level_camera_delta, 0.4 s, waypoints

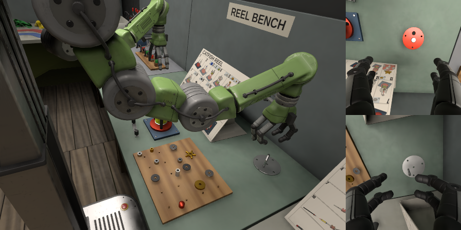R 350 448 520, 0 100 0, 97 0 23, 57, tips 18 -42 144, 18 31 132, -18 31 132, -18 -29 131. L -55 388 1028, 0 100 0, -44 0 90, 126, tips 18 74 147, 18 -74 147, -18 -74 147, -18 74 147. Base. Camera 588, 3 57 82, 100 -6 0

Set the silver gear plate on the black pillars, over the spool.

R509509495500488500471t500517486i500487499m500486499r500513499 L500500500 B500500500
